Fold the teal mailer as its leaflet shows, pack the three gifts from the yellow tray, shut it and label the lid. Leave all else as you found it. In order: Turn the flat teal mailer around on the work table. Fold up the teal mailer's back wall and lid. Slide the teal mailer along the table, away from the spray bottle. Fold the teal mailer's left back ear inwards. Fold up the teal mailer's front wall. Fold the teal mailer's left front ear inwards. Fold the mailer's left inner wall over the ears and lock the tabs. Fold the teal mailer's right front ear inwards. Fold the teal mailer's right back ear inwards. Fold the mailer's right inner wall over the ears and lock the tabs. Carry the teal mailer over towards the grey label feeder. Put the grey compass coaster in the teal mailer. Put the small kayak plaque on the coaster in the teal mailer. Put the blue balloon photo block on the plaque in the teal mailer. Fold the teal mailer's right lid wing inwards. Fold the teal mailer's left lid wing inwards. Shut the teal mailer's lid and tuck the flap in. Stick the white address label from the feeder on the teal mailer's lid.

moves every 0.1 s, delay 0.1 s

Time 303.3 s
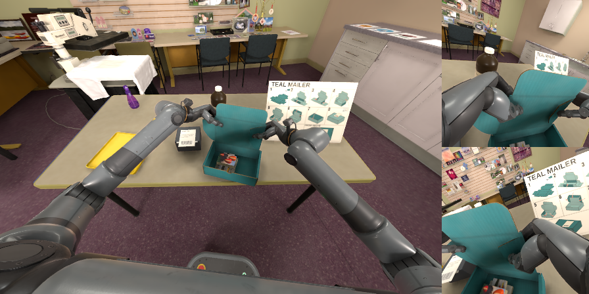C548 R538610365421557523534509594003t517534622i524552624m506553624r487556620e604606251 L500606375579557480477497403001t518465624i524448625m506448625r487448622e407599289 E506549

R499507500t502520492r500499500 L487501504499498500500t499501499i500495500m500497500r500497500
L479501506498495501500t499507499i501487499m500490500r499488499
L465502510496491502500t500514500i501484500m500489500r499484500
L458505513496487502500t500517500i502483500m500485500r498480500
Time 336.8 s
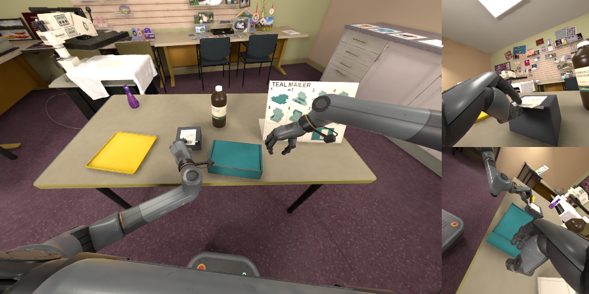C548 R559618347499600495402500522032t517523623i526571625m506571625r485572621e618541271 L460630367495557582560567457000t517464623i524447625m506456575r487460567e406613265 E506549

Lt500497499i500505498m500500499r500500499
Lt500494498i499508497m500500497r500500497
hold
Lt500494498i499509497m500500497r500500497
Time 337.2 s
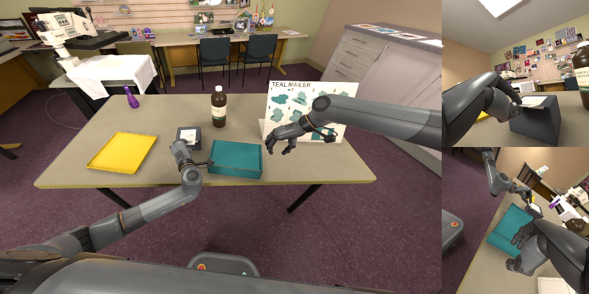C548 R559618347499600495402500522032t517523623i526571625m506571625r485572621e618541271 L460630367495557582560567457000t517463623i524448625m506456574r487460566e406613265 E506549

Lt500493498i499510496m500500497r500500497
Lt501491497i499512495m500500497r500500497
Lt501490497i499513495m500500497r500500497
Lt502488496i499514494m500500497r500500497
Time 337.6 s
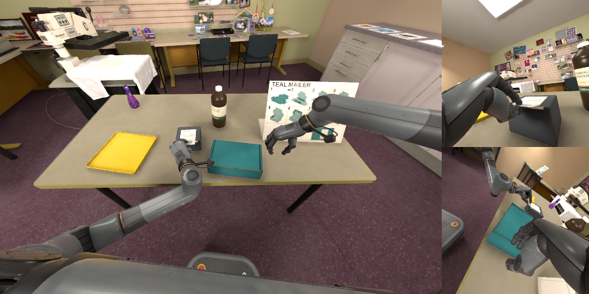C548 R559618347499600495402500522032t517523623i526571625m506571625r485572621e618541271 L460630367495557582560567457000t517462623i524449625m506456570r487460562e406613265 E506549

L499497500t502487496i499516493m500500497
L499492500m500500497r500499497
L500486500m500500497
L500481500t502486495m500500497
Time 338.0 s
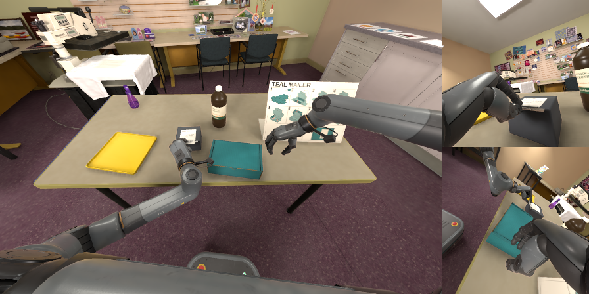C548 R559618347499600495402500522032t517523623i526571625m506571625r485572621e618541271 L460629367495557582560567456000t517461623i524451625m506456567r487459559e406612265 E506549

L500477500i499515493m500499498r500499499
L500474501t502492498i499510496r500499499e496495505
L500472502t502496499i499506498m500499499e497494507
L500471503e498496507
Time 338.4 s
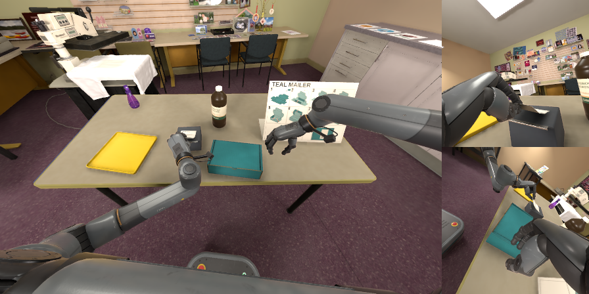C548 R559618347499600495402500522032t517523623i526571625m506571625r485572621e618541272 L460619368495557582560567456000t516460622i524451624m506455564r487458557e405611266 E506549

L500470503e499497507
L499469502i500505498m500500501e500497508
L500476502e500497507
L500488501
